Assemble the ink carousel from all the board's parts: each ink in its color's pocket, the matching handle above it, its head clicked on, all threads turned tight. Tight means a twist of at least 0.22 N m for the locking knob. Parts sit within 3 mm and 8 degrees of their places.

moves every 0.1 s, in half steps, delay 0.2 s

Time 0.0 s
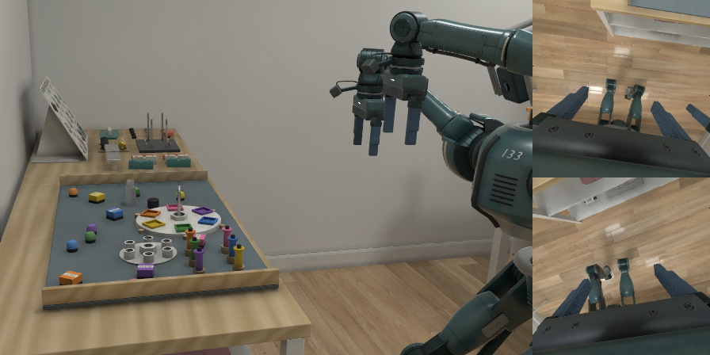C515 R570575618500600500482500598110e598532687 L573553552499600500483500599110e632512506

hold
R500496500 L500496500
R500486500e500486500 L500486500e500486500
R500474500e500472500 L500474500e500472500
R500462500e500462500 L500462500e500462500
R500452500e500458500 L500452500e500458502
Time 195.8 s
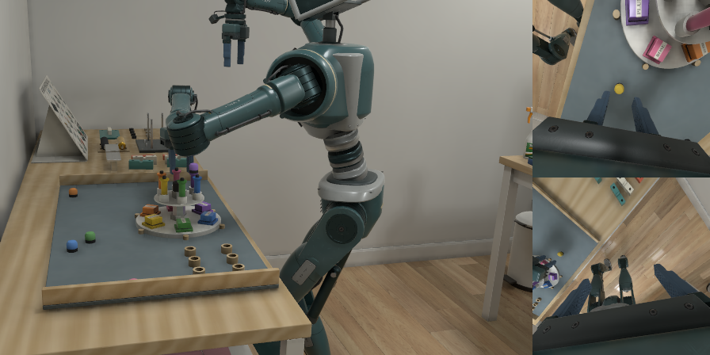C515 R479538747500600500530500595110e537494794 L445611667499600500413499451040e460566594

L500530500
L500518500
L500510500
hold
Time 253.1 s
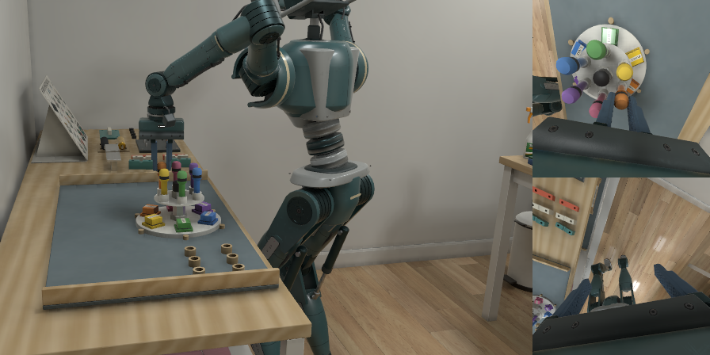C515 R498538801500600500561500579110e568493826 L439594622499600500401499484023e501500605

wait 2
L502506500
L502500500
L500496500
L500492500
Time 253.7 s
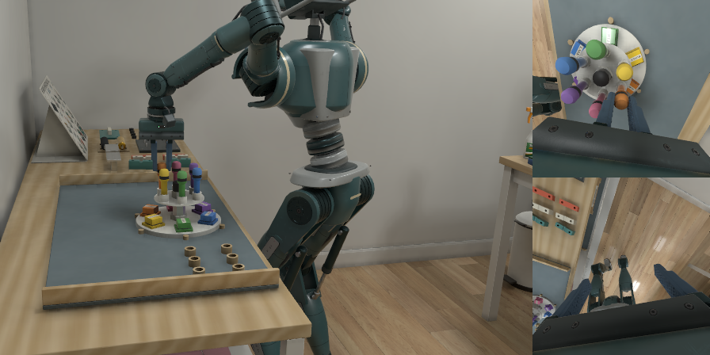C515 R498538801500600500561500579110e568493826 L439595622499600500401499484023e501500605

hold
L500498500
hold
hold
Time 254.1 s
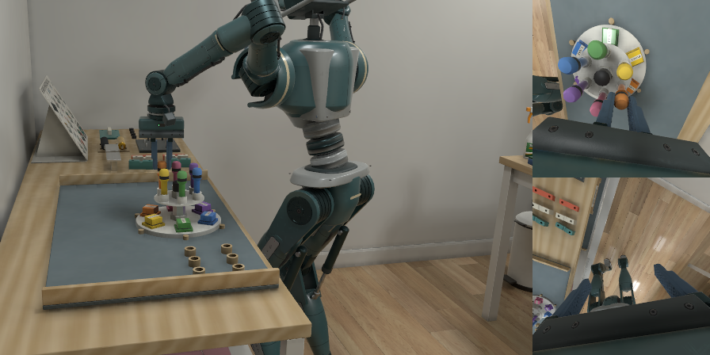C515 R498538801500600500561500579110e568493826 L439593622500600500401499484023e502499605

hold
L500502500
L500506500
L500508500e501508496
L500508500
L500508500
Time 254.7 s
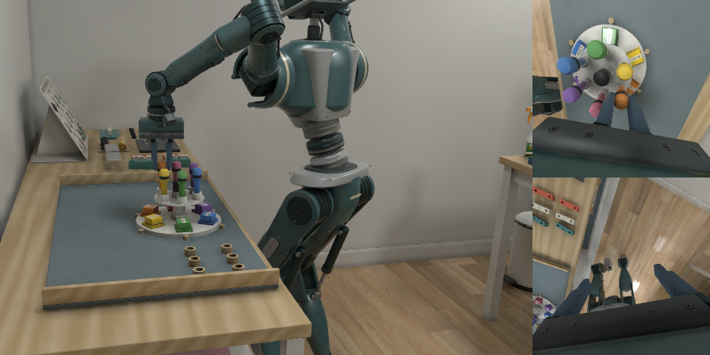C515 R498538801500600500561500579110e568494826 L439594622499600500401499484023e501500605

L500510500
hold
L500508500500500500500
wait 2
L500512500
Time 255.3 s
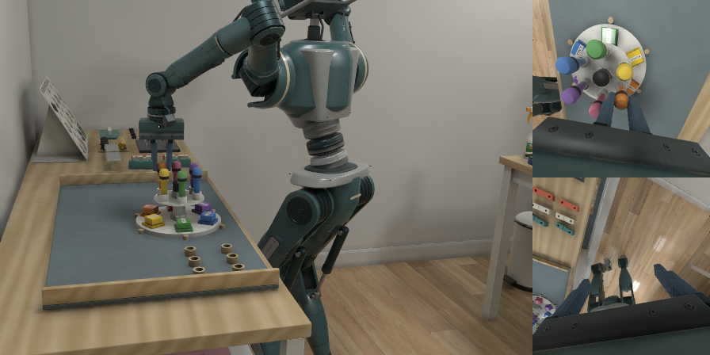C515 R498538801500600500561500579110e568494826 L439594622499600500401499484023e501501605

L500516500
L500518500
L500518498
L500518500
L500520500
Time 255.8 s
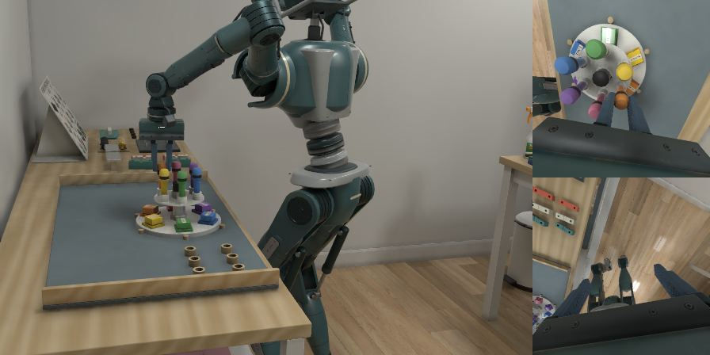C515 R498538801500600500561500579110e568494826 L439595622499600499401499484023e501501605

hold
hold
L500520500
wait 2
L500522500
L500524500
L500526500
L500522500
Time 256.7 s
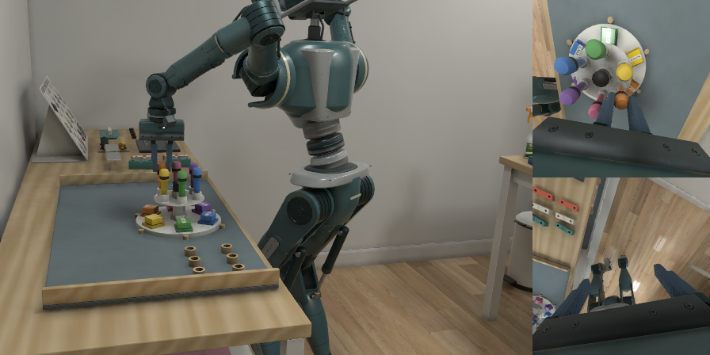C515 R498538802500600500561500579110e568494826 L439595622499600499401499484023e501501605

L500524500
hold
L500526500
hold
L500526498
hold
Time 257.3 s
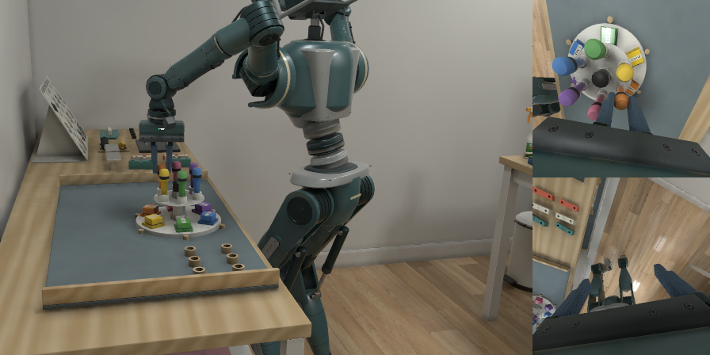C515 R499538802500600500561500579110e568494826 L439596622499600499401498484023e500501604

hold
L498502498
L500500498500500498510
hold
L502500500
